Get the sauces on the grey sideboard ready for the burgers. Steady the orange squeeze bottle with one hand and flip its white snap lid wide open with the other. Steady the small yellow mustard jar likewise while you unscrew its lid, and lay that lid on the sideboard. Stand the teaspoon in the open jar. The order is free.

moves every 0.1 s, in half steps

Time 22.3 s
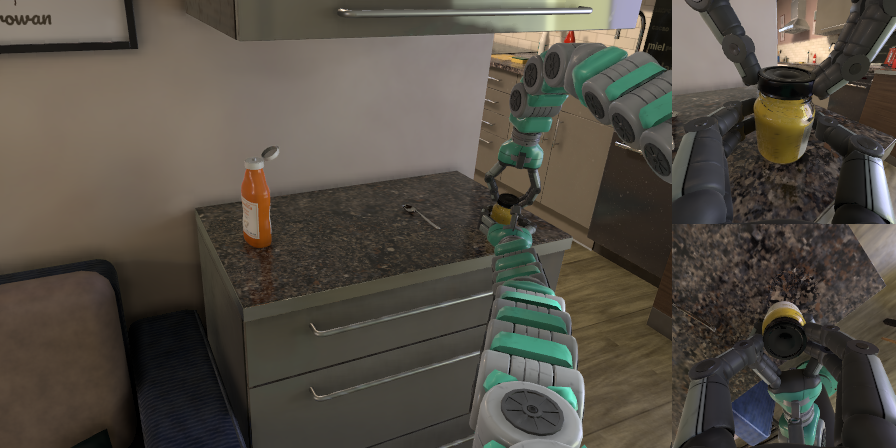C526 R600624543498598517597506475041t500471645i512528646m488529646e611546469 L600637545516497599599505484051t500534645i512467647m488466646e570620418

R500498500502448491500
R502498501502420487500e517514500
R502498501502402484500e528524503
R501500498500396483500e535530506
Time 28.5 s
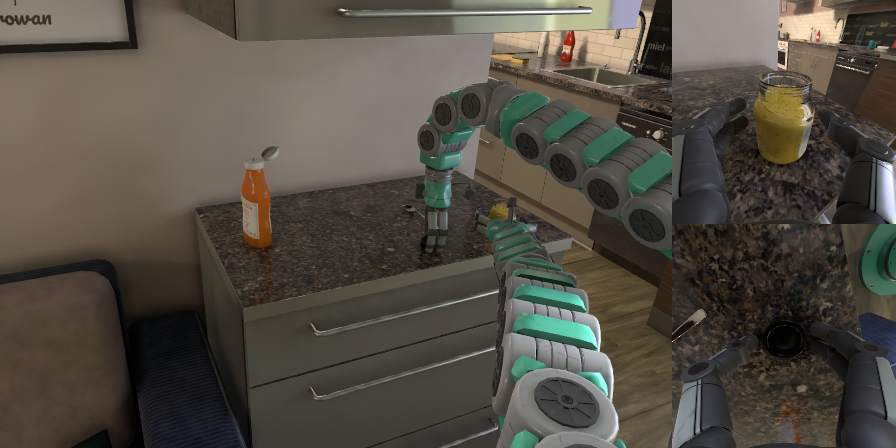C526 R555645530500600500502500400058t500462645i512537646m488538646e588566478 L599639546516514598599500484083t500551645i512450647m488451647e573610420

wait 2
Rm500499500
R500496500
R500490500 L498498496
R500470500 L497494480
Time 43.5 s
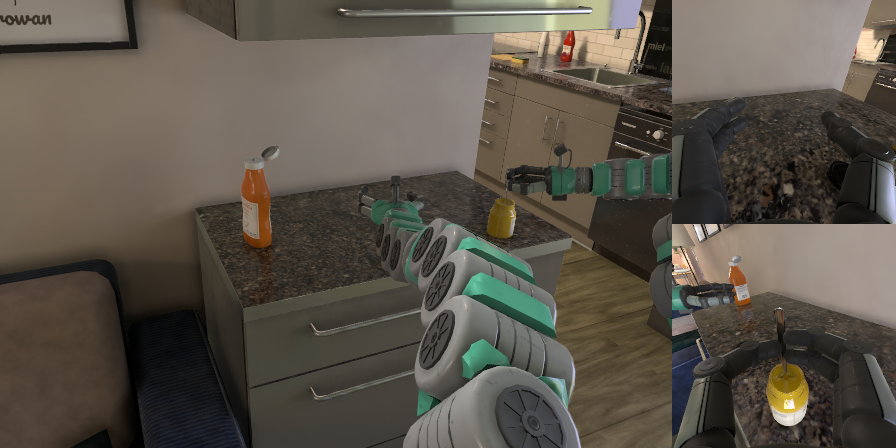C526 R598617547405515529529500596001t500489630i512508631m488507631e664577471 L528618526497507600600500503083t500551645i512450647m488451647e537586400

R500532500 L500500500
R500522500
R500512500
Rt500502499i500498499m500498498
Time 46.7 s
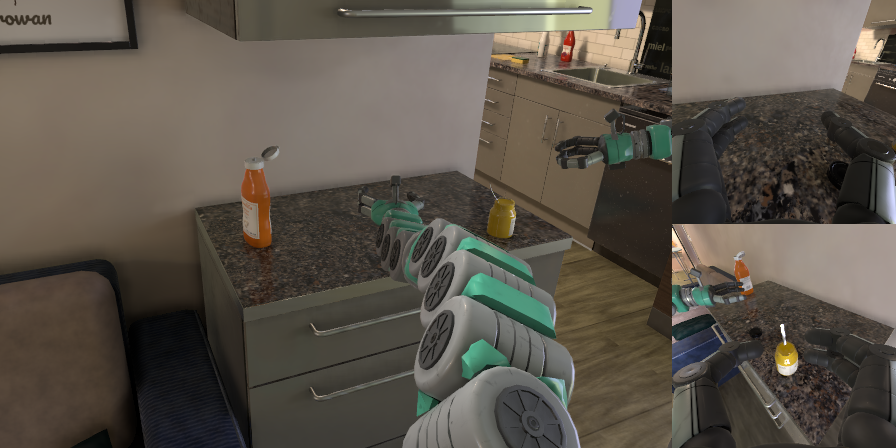C526 R622598540409530528529500596040t500471630i512528631m488528631e675559460 L528618526497507600600500503083t500551645i512450647m488451647e537586400

R515492496498500496500
hold
hold
hold
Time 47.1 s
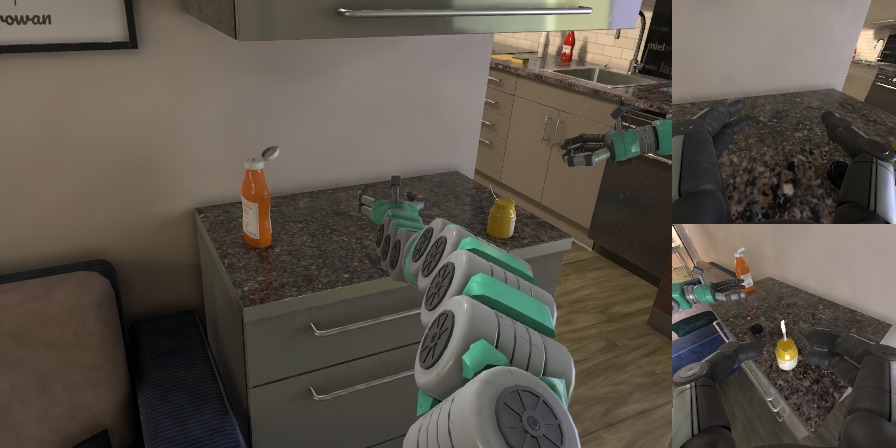C526 R624597539409532528529500596040t500471630i512528631m488528631e676557460 L528618526497507600600500503083t500551645i512450647m488451647e537586400

hold
hold
hold
hold
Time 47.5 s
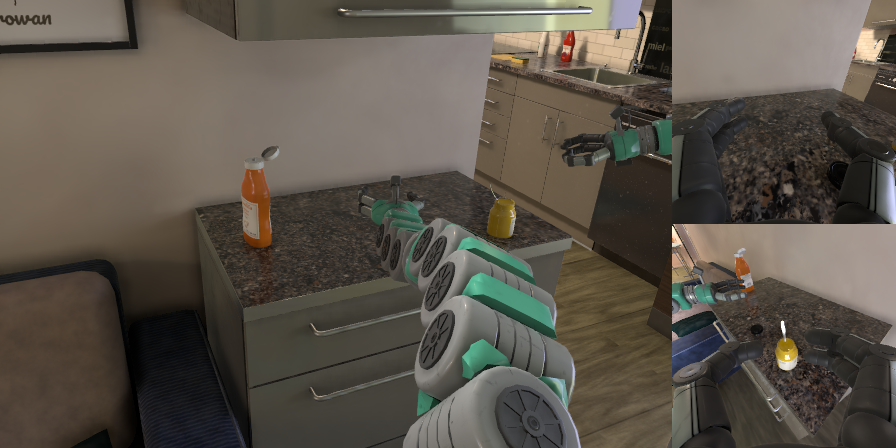C526 R624597539409532528529500596040t500471630i512528631m488528631e676557460 L528618526497507600600500503083t500551645i512450647m488451647e537586400

hold
hold
hold
hold
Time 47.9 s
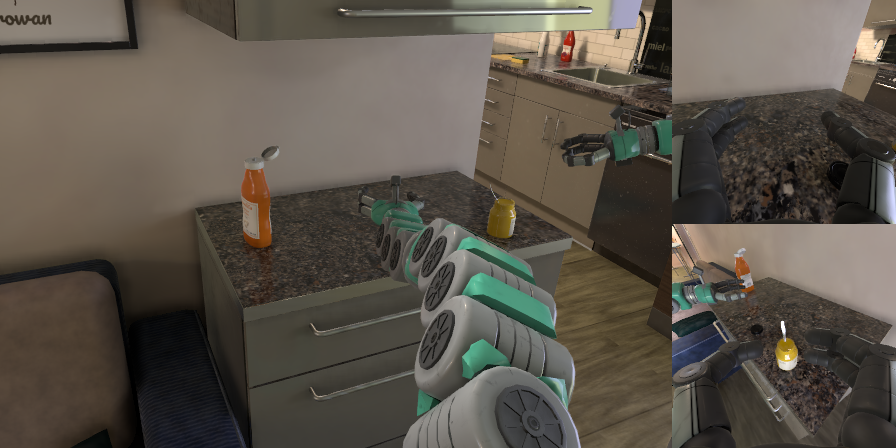C526 R624597539409532528529500596040t500471630i512528631m488528631e676557460 L528618526497507600600500503083t500551645i512450647m488451647e537586400

hold
hold
hold
hold
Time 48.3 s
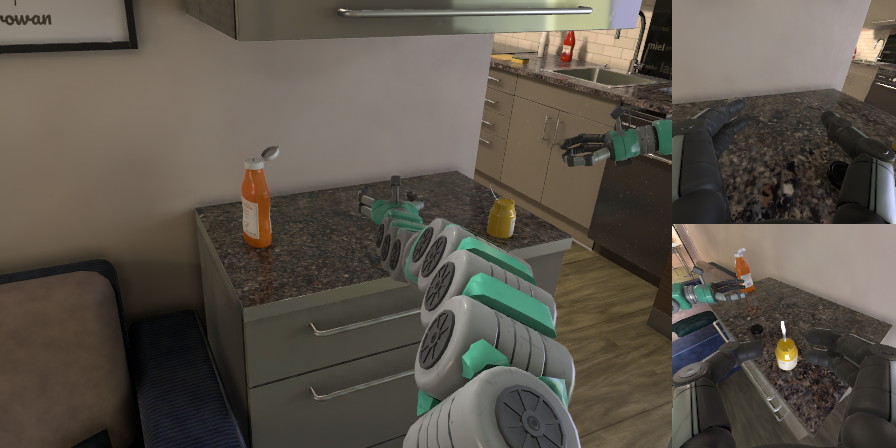C526 R624597539409532528529500596040t500471630i512528631m488528631e676557460 L528618526497507600600500503083t500551645i512450647m488451647e537586400

done
